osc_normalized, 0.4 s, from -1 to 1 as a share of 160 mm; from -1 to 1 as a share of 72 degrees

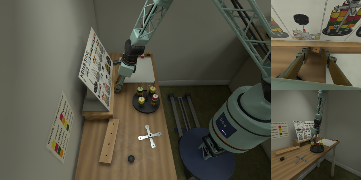R 703 -448 32, 28 -10 -95, -33 -94 0, 53. Base. Camera 821 286 874, -20 -61 -77, -96 26 5

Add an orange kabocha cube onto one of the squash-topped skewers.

[0.002, 0.001, 0.001, 0.000, 0.003, 0.000, 1.00, 0.000, 0.000, 0.000]
